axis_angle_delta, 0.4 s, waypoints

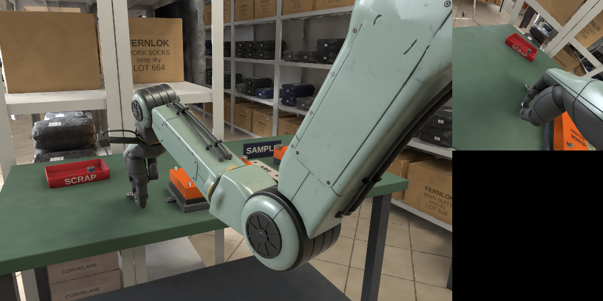R 676 205 31, 0 0 -100, 100 7 0, 5, tips 20 39 148, 21 74 150, 8 53 77, -13 49 70. Base. Camera -111 281 367, 90 -33 -28, -34 -94 0

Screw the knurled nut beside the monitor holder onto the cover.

position: -2.9 -11.4 7.6; rotation: 0.19 0.04 -0.98 1.1; gripper: 0.0; thumb: 0.1 1.1 -0.4; index: 0.2 -1.3 -0.4; middle: 0.0 0.1 -0.2; ring: 0.0 0.2 -0.2
base: 0.0 0.0 0.0
